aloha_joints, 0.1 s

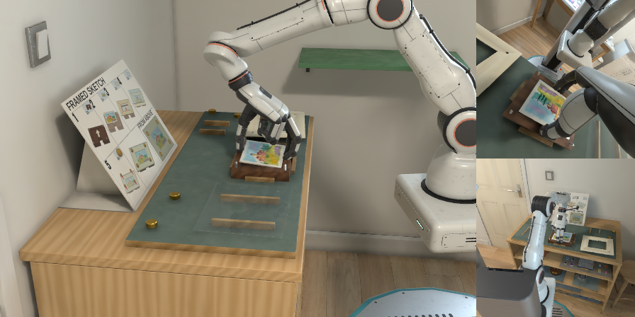R joints 13 30 82 -42 122 137, 545 -128 62, 11 -1 -99, -97 20 -11, 106, tips 22 3 177, 33 130 178, 9 129 178, -14 61 79, -31 60 73. Torso joints 380. Base. Camera 709 1332 664, -6 -92 -39, -100 7 -1
[0.220, 0.524, 1.439, -0.729, 2.126, 2.392, 0.78, 0.022, 0.003, 0.177, 0.033, 0.130, 0.178, 0.009, 0.129, 0.178, -0.014, 0.061, 0.079, -0.031, 0.060, 0.073, 0.380, 0.000, 0.000, 0.000]

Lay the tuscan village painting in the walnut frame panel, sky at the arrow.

[0.218, 0.519, 1.450, -0.719, 2.110, 2.401, 0.67, 0.021, 0.011, 0.178, 0.034, 0.126, 0.178, 0.009, 0.126, 0.178, -0.014, 0.062, 0.079, -0.030, 0.059, 0.073, 0.380, 0.000, 0.000, 0.000]
